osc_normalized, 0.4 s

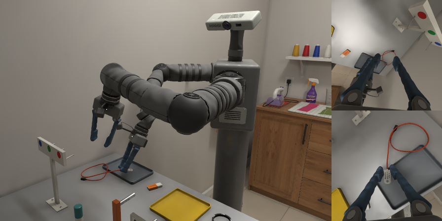R 455 262 55, 34 35 -87, 57 -82 -11, 20. L 485 388 233, 31 -9 -95, 95 -1 31, 40. Camera 49 1190 593, 22 -94 -27, -97 -24 1

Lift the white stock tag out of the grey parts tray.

[0.024, 0.076, 0.150, 0.140, 0.215, -0.329, 1.00, 0.000, 0.000, 0.000, 0.000, 0.000, 0.000, 0.35]
